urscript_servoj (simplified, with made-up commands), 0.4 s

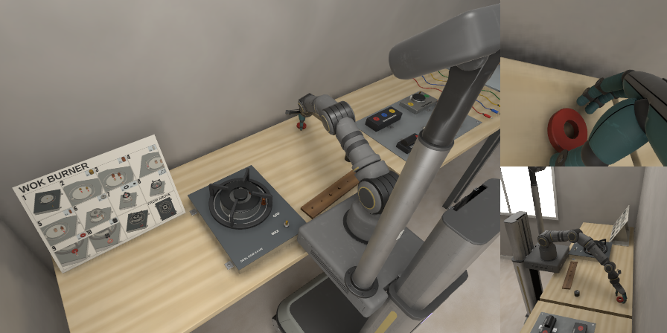R joints 9 64 -18 59 -8 25 39, 648 -237 18, 2 -1 -100, 71 -71 2, 58, tips 13 4 105, 20 74 106, 6 75 105. Torso joints 579. Base. Camera -227 626 938, 59 -39 -71, -55 -83 -1
servoj([0.1594, 1.1172, -0.3124, 1.0365, -0.1384, 0.4307, 0.6781])
rq_move(72)
set_thumb([0.013, 0.004, 0.105])
set_index([0.020, 0.074, 0.106])
set_middle([0.006, 0.075, 0.105])
set_torso([0.579])
set_base([0.000, 0.000, 0.0000])

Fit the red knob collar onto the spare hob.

servoj([0.1591, 1.1365, -0.3146, 1.0267, -0.1374, 0.4228, 0.6843])
rq_move(73)
set_index([0.020, 0.075, 0.106])
